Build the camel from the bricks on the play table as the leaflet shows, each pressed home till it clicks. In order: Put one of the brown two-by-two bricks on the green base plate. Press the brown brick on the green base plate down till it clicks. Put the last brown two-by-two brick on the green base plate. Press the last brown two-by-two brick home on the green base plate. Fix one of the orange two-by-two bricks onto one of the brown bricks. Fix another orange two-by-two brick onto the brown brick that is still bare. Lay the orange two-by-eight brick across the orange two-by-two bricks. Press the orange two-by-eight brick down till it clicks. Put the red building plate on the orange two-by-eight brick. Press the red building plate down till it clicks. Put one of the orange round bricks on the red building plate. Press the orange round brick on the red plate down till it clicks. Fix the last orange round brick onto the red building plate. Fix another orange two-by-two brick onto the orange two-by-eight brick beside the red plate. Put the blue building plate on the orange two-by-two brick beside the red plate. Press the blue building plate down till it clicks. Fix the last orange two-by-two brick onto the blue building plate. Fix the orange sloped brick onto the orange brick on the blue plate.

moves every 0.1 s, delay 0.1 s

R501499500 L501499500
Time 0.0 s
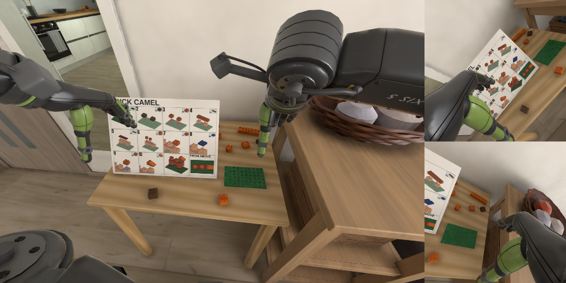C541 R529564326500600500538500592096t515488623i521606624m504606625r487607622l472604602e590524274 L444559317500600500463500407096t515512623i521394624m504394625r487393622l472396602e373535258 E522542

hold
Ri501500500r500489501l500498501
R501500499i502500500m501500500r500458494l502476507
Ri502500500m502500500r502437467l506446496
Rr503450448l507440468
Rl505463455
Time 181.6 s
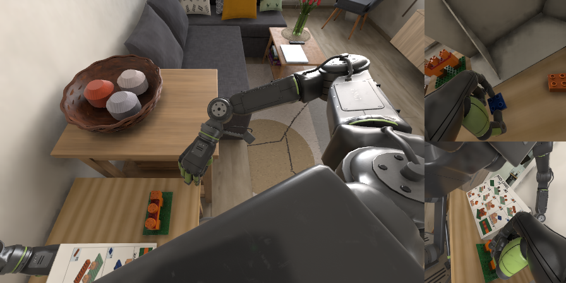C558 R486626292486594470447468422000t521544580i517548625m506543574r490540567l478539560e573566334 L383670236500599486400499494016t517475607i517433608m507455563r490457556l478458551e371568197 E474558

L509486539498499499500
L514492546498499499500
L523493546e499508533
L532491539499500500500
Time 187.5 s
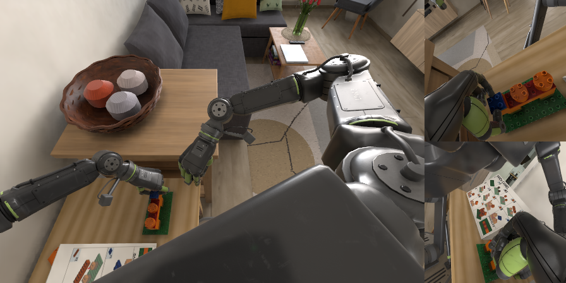C558 R486626292486594470447467422000t521544580i517548625m506543574r490540567l478539560e573566333 L443661292490599487401490495015t517474606i517433607m507455563r490457556l478458551e382582247 E474558

L501495500505501506500
L501496500
L500499499501500501500
L500502499
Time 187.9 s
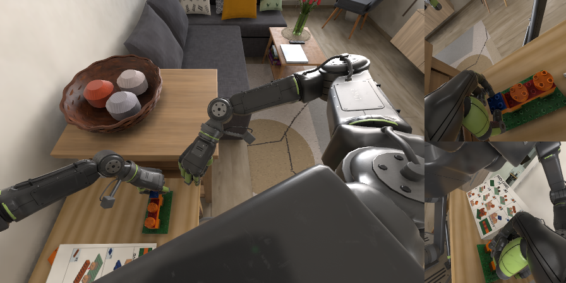C558 R486626292486594470447467422000t521544580i517548625m506543574r490540567l478539560e573566333 L443660293485598491401485495015t516474607i517433607m507455563r490457556l478458551e382580247 E474558

L500503499
L501502499
Le501498503
hold
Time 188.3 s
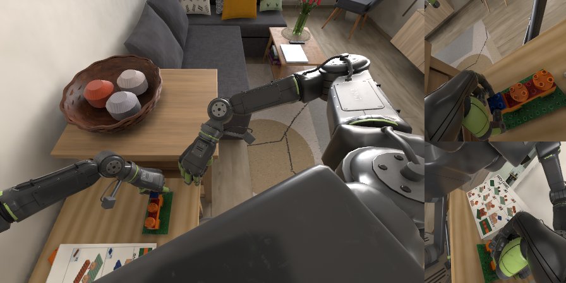C558 R486626292486594470447467422000t521544580i517548625m506543574r490540567l478539560e573566333 L443661293485598492401484495015t516474606i517433607m507455563r490457556l478458551e382580248 E474558

hold
L500500499t500498499i501504499
L500499499t500499500i500502500
Lt500501500i500499500
Lt499503500i499497500
Lt499506501i499495500
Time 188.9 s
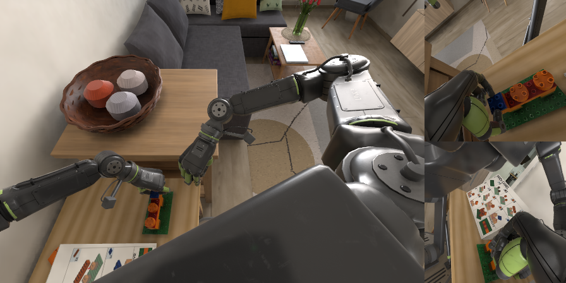C558 R486626292486594470447467422000t521544580i517548625m506543574r490540567l478539560e573566333 L443661293485598491401484495016t517475607i517433608m507455563r490457556l478458551e382580248 E474558

L500498498t499508500i499491500m500501505r500502504l501502503
L500496499t499505499i499493500m500502507l500501503
L500493499t500502499m500502507r500502507l501502505
L500489499i500499500m500500506l500501503
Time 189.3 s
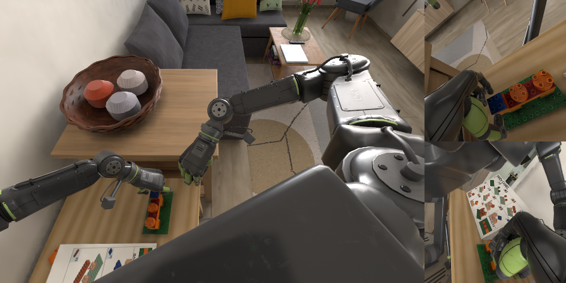C558 R486626292486594470447467422000t521544580i517548625m506543574r490540567l478539560e573566333 L443661292485598491401484495027t515482607i516424608m507457568r490459559l478459554e381579247 E474558

L500487499500500499500m500499504r500500504
L499488499500499493500m500499503r500500502l500500502
L498489499501499487500r500500502
L497491499502499485500r500500502
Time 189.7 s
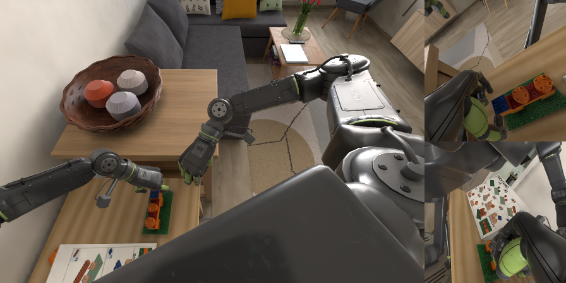C558 R486626292486594470447467422000t521544580i517548625m506543574r490540567l478539560e573566333 L443656292492599492401492494028t516483607i516423608m507457574r490460564l478460557e379579243 E474558

L497491499502499485500l500500502
L497491499502499484500
L498491498502499484500
L498492498501499485500l501500501
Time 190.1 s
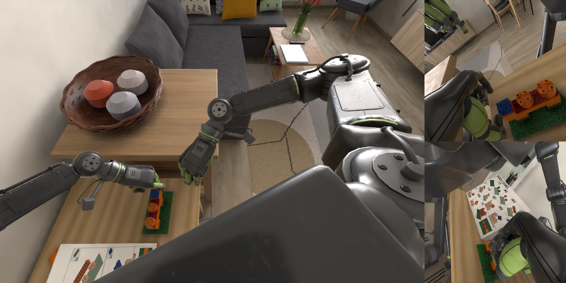C558 R486626292486594470447467422000t521544580i517548625m506543574r490540567l478539560e573566333 L443652292516599495401516493028t516483607i516423608m507457574r490460566l478460559e377583235 E474558

L498492499501499486500
L499494499501499491500
hold
hold
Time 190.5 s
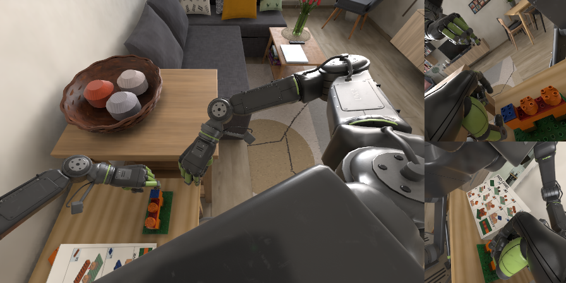C558 R486626292486594470447467422000t521544580i517548625m506543574r490540567l478539560e573566333 L443649292532595497406532492028t516483607i516423608m507457574r490460566l479461560e378585231 E474558

L500500500500500500500
hold
hold
Lt501500500
Lt514493503i499492504m499500506r500501501
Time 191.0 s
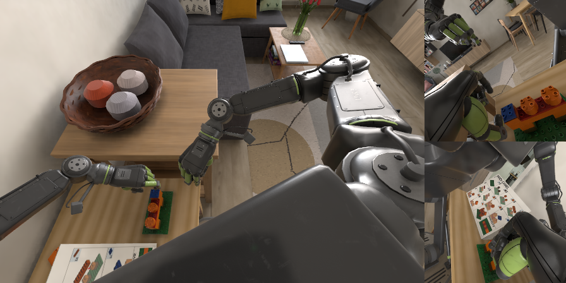C558 R486626292486594470447467422000t521544580i517548625m506543574r490540567l478539560e573566333 L443649292532595497406532492028t516483607i516423608m507457574r490460566l479461560e378585231 E474558

Lt538475501i501470508m498490531r499500517l500501506
Lt549455490i503447498m497447551r496473548l497494527
Lt538441475i507448486m498403528r493421546l487461543
Lt508440468i508469485m500404493r494403514l479425522
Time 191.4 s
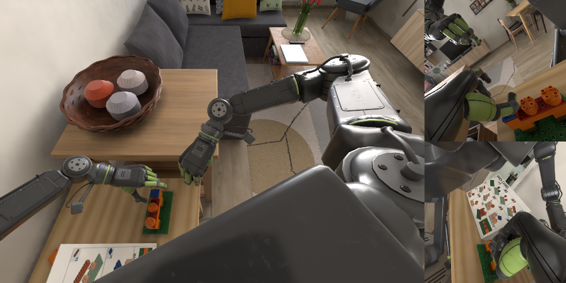C558 R486626292486594470447467422000t521544580i517548625m506543574r490540567l478539560e573566333 L443649292532595497406532492038t569440600i519371608m503404627r486431617l475453591e378585231 E474558

Lt489457475i508486489r496426483l484426496
Lt487477485i504497497m501488491r500478488l494464489
Lt493496498i499510510m500508506r500497497l498491493
Lt496514510i491539526m499545521r501520511l500507505
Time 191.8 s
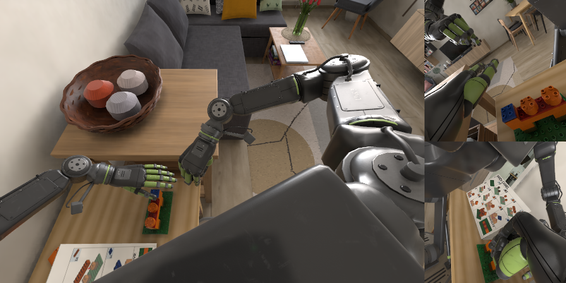C558 R486626292486594470447467422000t521544580i517548625m506543574r490540567l478539560e573566333 L443649292532595497406532492025t560398574i525361602m504355609r483364606l458385592e378585231 E474558

L501499499t488530515i491571527m500587501r504568509l507538513
Lt476541509i495575514m502590463r506591476l517570494
Lt468542496i500554500m503555454r506569451l517564467
Lt477527492r503527455l505536460
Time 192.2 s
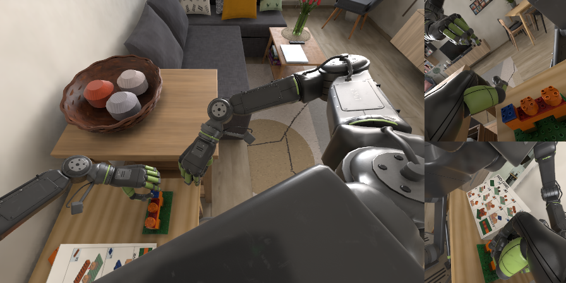C558 R486626292486594470447467422000t521544580i517548625m506543574r490540567l478539560e573566333 L443649292532595497406532492000t536439587i517443627m506455587r489457587l472454587e378585231 E474558

Lt487514496i501510497m500503491
Lt494506498i500504499m500501494r500500494l503501493
L500500499t497504499m500500495l501500495
L500504499t498502499i500499500m500499497
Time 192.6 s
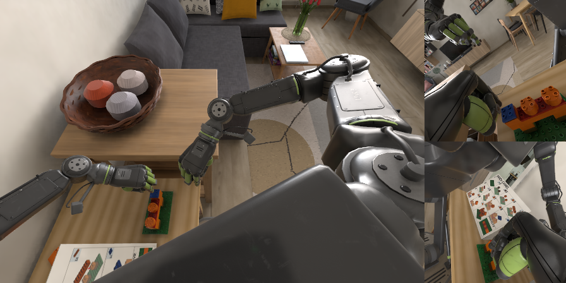C558 R486626292486594470447467422000t521544580i517548625m506543574r490540567l478539560e573566333 L443649292532595497406532492000t522455581i517451625m506457575r490460567l477462562e378585231 E474558

L499509500t499501499i500501500e503503504
L500511500e503503505
L501510500500500499500
L501510499
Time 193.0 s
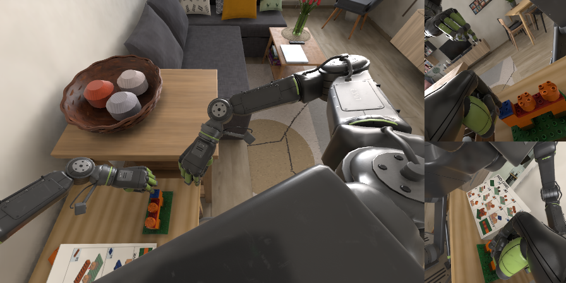C558 R486626292486594470447467422000t521544580i517548625m506543574r490540567l478539560e573566333 L443654293533594497406533492000t521456580i517453624m506456575r490460567l477462560e379587232 E474558

L500510499
L500511499
L500511499
L500510499
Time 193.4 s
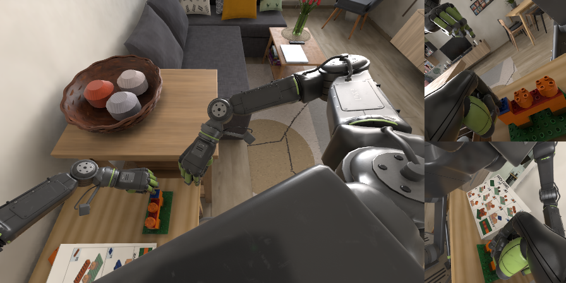C558 R486626292486594470447468422000t521544580i517548625m506543574r490540567l478539560e573566334 L442657293534594497406534492000t521456580i517453624m506456575r490460567l477462560e380589233 E474558

hold
hold
L500501499
L500494499i500499500
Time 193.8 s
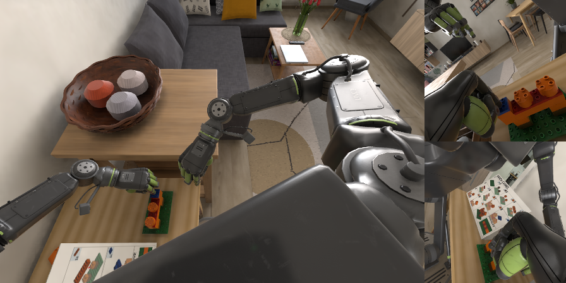C558 R486626292486594470447467422000t521544580i517548625m506543574r490540567l478539560e573566334 L442657293534594497406533492000t521456580i517452625m506456575r490460567l477462560e380589233 E474558

L501488499
L500483499
L500479498
L500477499e493486500
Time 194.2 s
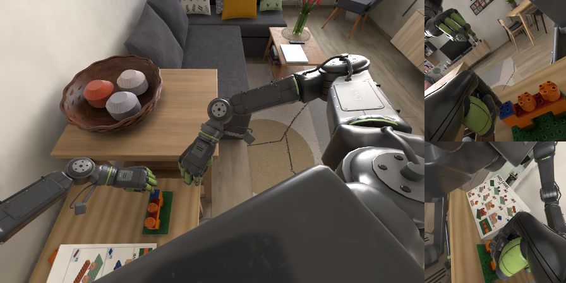C558 R486626292486594470447467422000t521544580i517548625m506543574r490540567l478539560e573566333 L442650292533594497406533492000t521456580i517452624m506456575r490460567l477462560e378586231 E474558

L501484500e496490502
hold
hold
hold
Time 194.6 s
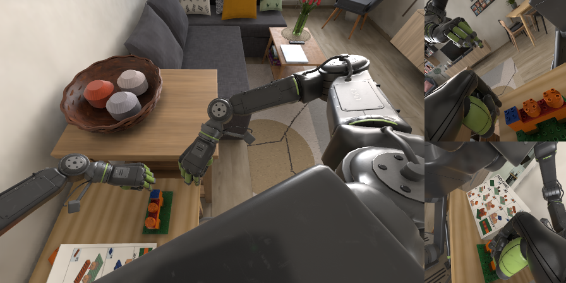C558 R486626292486594470447467422000t521544580i517548625m506543574r490540567l478539560e573566333 L443647293533594497406533492000t521456580i517452624m506456575r490460567l477462560e377584232 E474558

Li500502500
Lt500500508i499493502m500500504
Lt498508529i500474505m499495522
L500499499t496533542i502458503m499472543l501499500
Lt495551533i504455498m500449543
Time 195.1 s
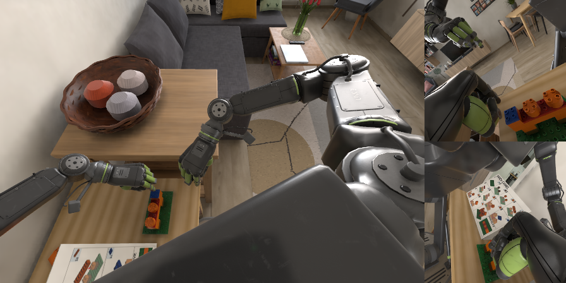C558 R486626292486594470447467422000t521544580i517548625m506543574r490540567l478539560e573566333 L443647293533594497406533492011t519465610i517427629m505450600r490460567l478461560e377584232 E474558

Lt496545514i504472497m501449526
Lt498527499i505480495m501465507l501500500
Lm501483500
hold
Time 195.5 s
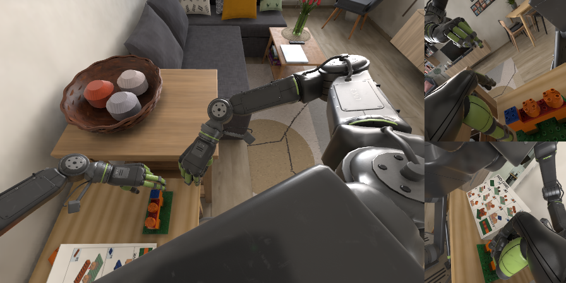C558 R486626292486594470447467422000t521544580i517548625m506543574r490540567l478539560e573566333 L442647293533594497406533492096t515511623i523396625m506397626r490460567l479461560e377584232 E474558

Li501498500
hold
hold
L490504489500503504500t500492501i500507501m500505500
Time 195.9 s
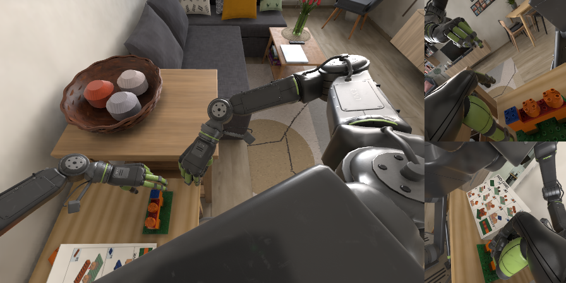C558 R486626292486594470447467422000t521544580i517548625m506543574r490540567l478539560e573566333 L442647293533594497406533492096t515512623i524394624m506394625r490460567l479461560e377584232 E474558

L478510478500507507500t500484501i500512501m500512500
L470512471500508508500t500485501i500513501m500512500
L466514468499509510500t500488500i500512500m500512500
L464513468500509510500t500489500i500511500m500512500
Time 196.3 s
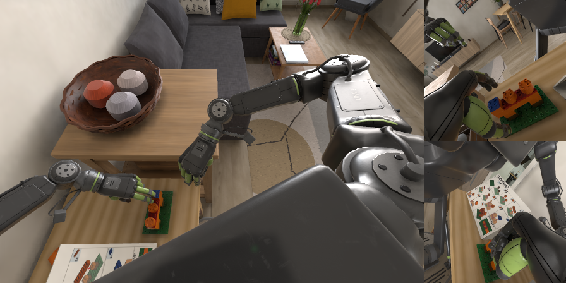C558 R486626292486594470447467422000t521544580i517548625m506543574r490540567l478539560e573566333 L430652281521598494402521503072t515495624i524410626m506407625r490460567l479461560e374581225 E474558

L464511468500509509500t500493500i500510500m500512500e492487483
L462509468500509509500t500495500i500504500m500505500
L461508470501508509500t500499500i500500499
L460506469501508508500t500490499i500504499m500504499r500500498l500500499
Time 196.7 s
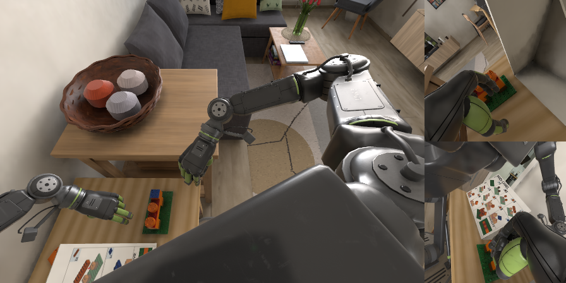C558 R486626292486594470447467422000t521544580i517548625m506543574r490540567l478539560e573566333 L412657267506600493402507516056t515488624i524418625m506417625r490460567l479461560e371575216 E474558

L461505470501508507500t500501500i500501500m500501500r500500499l500500499
L460504470501507507500t501489499i499507500m500507499r500500498l500500499
L460504469501507507500t500504500i500500501m500500501r500500501l500500501
L461504469501507506500t500503500i500499500e499488480
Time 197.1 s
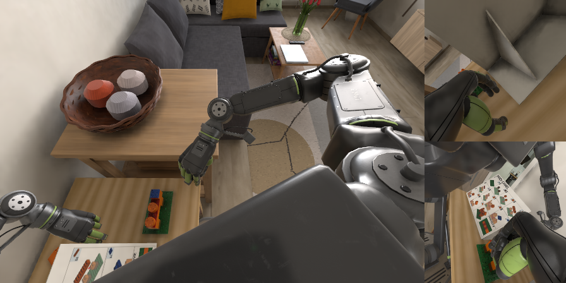C558 R486626292486594470447467422000t521544580i517548625m506543574r490540567l478539560e573566333 L396659256496600495403498526044t516481624i523422625m506422625r490460565l478461559e370572208 E474558

L462503468501506505500m500498500e499486482
L465502464502506504500
L471502459502507503500
L482502454501506501500
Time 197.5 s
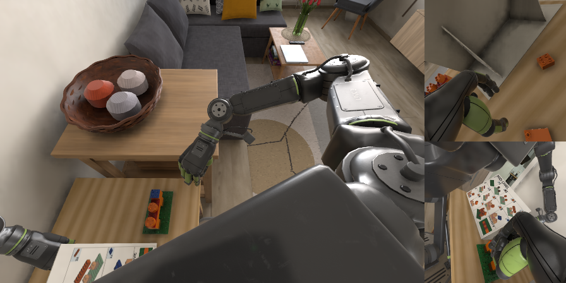C558 R486626292486594470447467422000t521544580i517548625m506543574r490540567l478539560e573566333 L378661238489599499407490536052t515486624i524420625m506420625r490460566l478461560e371565195 E474558

L493501450501506498500
L504501449500505496500
L511501450500504495500
L514504455500503495500
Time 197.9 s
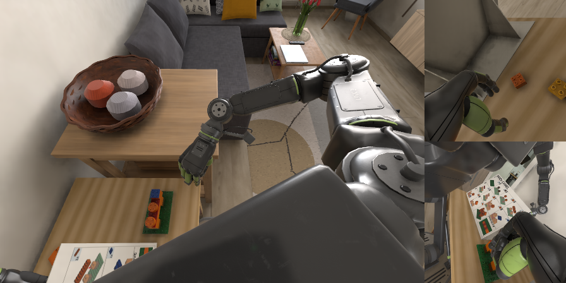C558 R486626292486594470447468422000t521544580i517548625m506543574r490540567l478539560e573566334 L379663217494600501410494543052t515486624i524420625m506420625r490460566l478461560e373558184 E474558

L513507460499503495500
L509512472499502496500
L506514483500501498500
L504509493
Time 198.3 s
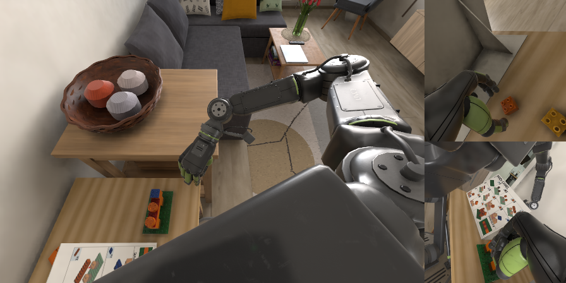C558 R486626292486594470447468422000t521544580i517548625m506543574r490540567l478539560e573566334 L383668204500600500411499546052t515486624i524420625m506420625r490460566l478461560e374557182 E474558

hold
hold
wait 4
L502499500
hold
